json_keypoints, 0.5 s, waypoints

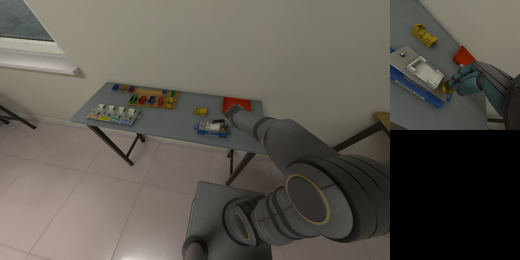R 439 98 56, 0 1 -100, 100 -9 0, 0, tips 12 40 102, 18 43 103, 5 45 102. Base. Camera 10 172 577, 58 11 -81, 19 -98 0
{"arm": {"points": [439.6, 96.9, 176.5, 429.3, 98.7, 56.5, 449.2, 96.9, 56.5], "thumb": [12.0, 40.3, 101.8], "index": [18.5, 43.4, 102.5], "middle": [5.0, 45.1, 101.5]}, "base": [0.0, 0.0, 0.000]}

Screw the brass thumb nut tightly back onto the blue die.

{"arm": {"points": [440.0, 98.1, 169.3, 432.5, 104.9, 49.4, 447.1, 91.1, 49.3], "thumb": [15.2, 55.3, 94.2], "index": [17.6, 38.8, 101.2], "middle": [4.3, 43.2, 100.5]}, "base": [-0.1, 0.0, 0.000]}
